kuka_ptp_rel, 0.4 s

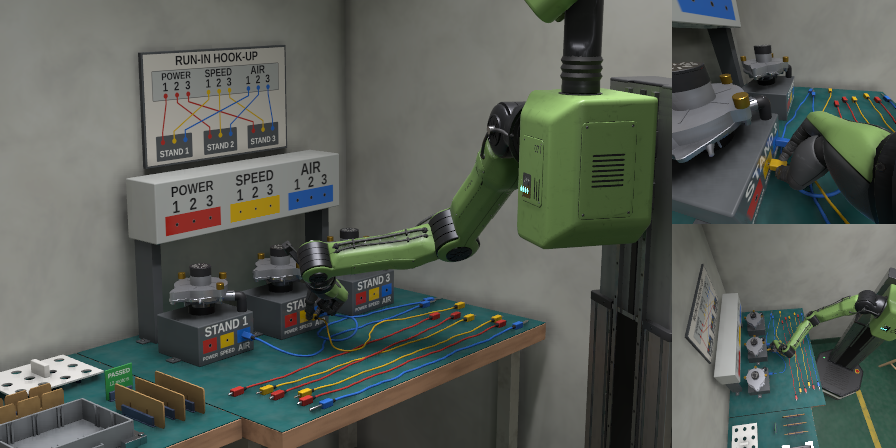R joints 1 45 80 -98 155, 346 -615 49, 28 -48 -83, -88 -48 -2, 0, tips 14 38 123, 16 59 125, 7 45 63, -11 43 55. Torso joints 714. Base. Camera 862 1562 733, -25 -95 -21, -97 25 -1

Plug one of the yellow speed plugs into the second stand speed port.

PTP_REL {A1 0.15, A2 0.20, A3 0.42, A4 -0.56, A5 0.16}
SET_index({index_x -0.1, index_y 0.3, index_z -1.0})
